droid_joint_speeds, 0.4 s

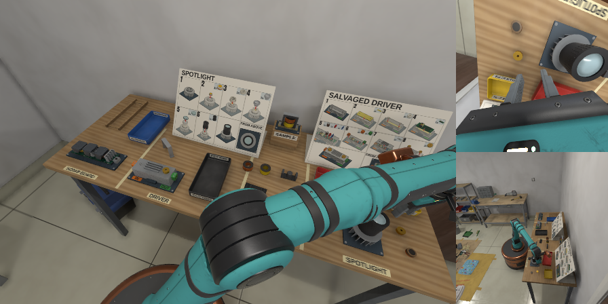R joints 34 21 77 0 82 -82, 733 -448 100, 0 0 -100, -75 66 0, 35. Base. Camera 158 -193 674, 56 40 -73, 60 -80 2

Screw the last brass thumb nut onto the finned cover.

[0.07, 0.09, 0.02, 0.01, -0.10, -0.54, 0.68, 0.000, 0.000, 0.000]
